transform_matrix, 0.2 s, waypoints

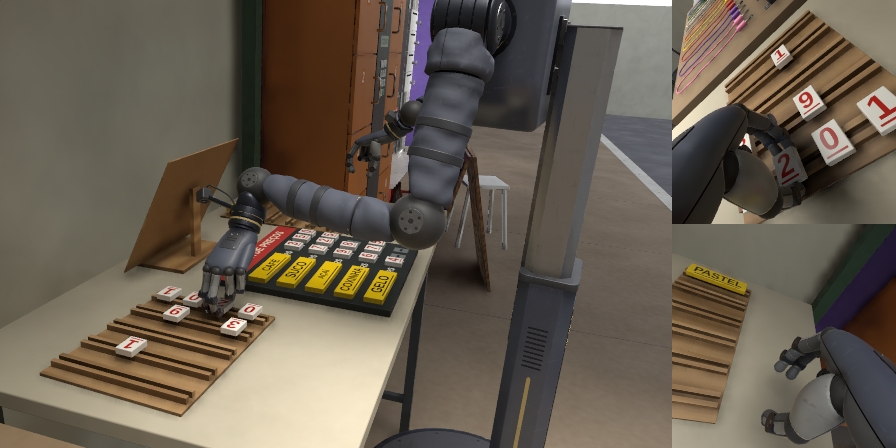R 460 -298 979, 11 21 -97, 99 -9 10, 43, tips 15 18 125, 24 75 126, 6 76 125, -10 40 66, -22 39 59. L 400 436 878, 0 0 -100, 13 -99 0, 35, tips 15 -22 124, 24 -71 125, 6 -72 125, -10 -40 65, -21 -39 59. Base. Camera -164 1169 1344, 40 -86 -32, -89 -44 6
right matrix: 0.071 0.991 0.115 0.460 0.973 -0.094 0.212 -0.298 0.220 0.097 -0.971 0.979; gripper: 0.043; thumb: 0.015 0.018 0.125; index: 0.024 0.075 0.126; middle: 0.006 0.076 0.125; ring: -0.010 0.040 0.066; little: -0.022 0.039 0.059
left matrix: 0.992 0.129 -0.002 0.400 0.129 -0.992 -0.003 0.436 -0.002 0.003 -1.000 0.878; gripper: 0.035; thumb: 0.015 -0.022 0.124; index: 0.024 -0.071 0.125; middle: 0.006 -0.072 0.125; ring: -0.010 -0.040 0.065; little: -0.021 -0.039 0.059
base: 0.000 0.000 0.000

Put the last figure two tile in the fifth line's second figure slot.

right matrix: 0.072 0.991 0.112 0.459 0.973 -0.094 0.212 -0.298 0.220 0.094 -0.971 0.979; thumb: 0.016 0.017 0.125; little: -0.021 0.039 0.060
left matrix: 0.993 0.121 -0.001 0.400 0.121 -0.993 0.000 0.436 -0.001 0.000 -1.000 0.892; gripper: 0.019; thumb: 0.016 -0.034 0.122; index: 0.024 -0.068 0.125; middle: 0.006 -0.067 0.123; ring: -0.010 -0.040 0.062; little: -0.020 -0.039 0.057
